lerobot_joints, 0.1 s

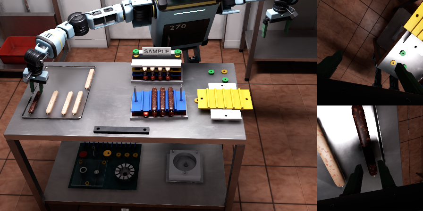R joints 96 86 -77 46 -99 81 -23, 312 -845 62, -6 -20 -98, -26 -94 21, 32. L joints 140 60 -88 102 108 -110 50, 453 343 291, 1 0 -100, 7 -100 0, 110. Torso joints 426. Base. Camera 1788 -500 1228, -71 14 -69, 22 98 -3
{"right_j1.pos": 96.3, "right_j2.pos": 85.8, "right_j3.pos": -77.1, "right_j4.pos": 45.6, "right_j5.pos": -98.6, "right_j6.pos": 80.5, "right_j7.pos": -23.3, "right_grip.pos": 29, "left_j1.pos": 139.7, "left_j2.pos": 60.0, "left_j3.pos": -87.7, "left_j4.pos": 101.9, "left_j5.pos": 107.9, "left_j6.pos": -110.4, "left_j7.pos": 49.5, "left_grip.pos": 100, "t1.pos": 426.2, "forward.pos": 0.0, "left.pos": 0.0, "turn_left.pos": 0.0}

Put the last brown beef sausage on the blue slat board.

{"right_j1.pos": 92.8, "right_j2.pos": 86.3, "right_j3.pos": -78.6, "right_j4.pos": 45.8, "right_j5.pos": -95.2, "right_j6.pos": 76.9, "right_j7.pos": -23.2, "right_grip.pos": 29, "left_j1.pos": 139.7, "left_j2.pos": 60.0, "left_j3.pos": -87.7, "left_j4.pos": 101.8, "left_j5.pos": 107.9, "left_j6.pos": -110.4, "left_j7.pos": 49.5, "left_grip.pos": 100, "t1.pos": 426.1, "forward.pos": 0.1, "left.pos": 0.0, "turn_left.pos": 0.0}
